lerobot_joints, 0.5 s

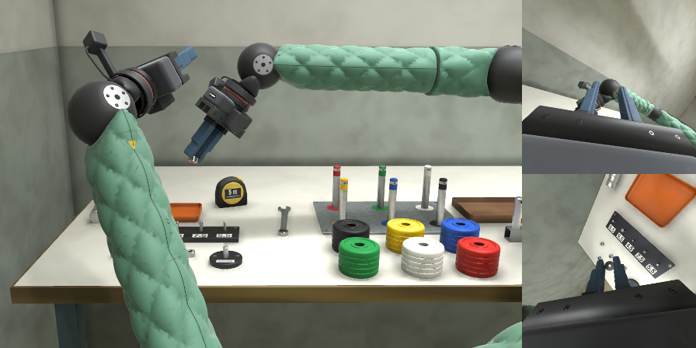R joints 92 14 -88 73 99 -53 -135, 951 198 176, 22 60 -77, 26 -80 -54, 16. L joints 39 23 3 102 -80 57 -20, 858 278 362, 47 -84 29, -87 -37 33, 34. Torso joints 560. Camera 80 727 421, 75 -60 -27, -62 -78 0
{"right_j1.pos": 91.6, "right_j2.pos": 14.0, "right_j3.pos": -88.3, "right_j4.pos": 73.0, "right_j5.pos": 98.9, "right_j6.pos": -53.4, "right_j7.pos": -134.5, "right_grip.pos": 15, "left_j1.pos": 38.7, "left_j2.pos": 22.5, "left_j3.pos": 3.2, "left_j4.pos": 102.5, "left_j5.pos": -79.8, "left_j6.pos": 57.1, "left_j7.pos": -19.6, "left_grip.pos": 31, "t1.pos": 560.0}

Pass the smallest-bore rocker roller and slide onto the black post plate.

{"right_j1.pos": 94.3, "right_j2.pos": 8.5, "right_j3.pos": -97.5, "right_j4.pos": 70.1, "right_j5.pos": 87.0, "right_j6.pos": -55.5, "right_j7.pos": -136.1, "right_grip.pos": 8, "left_j1.pos": 38.4, "left_j2.pos": 22.4, "left_j3.pos": 3.2, "left_j4.pos": 102.5, "left_j5.pos": -79.7, "left_j6.pos": 57.2, "left_j7.pos": -20.0, "left_grip.pos": 31, "t1.pos": 563.3}
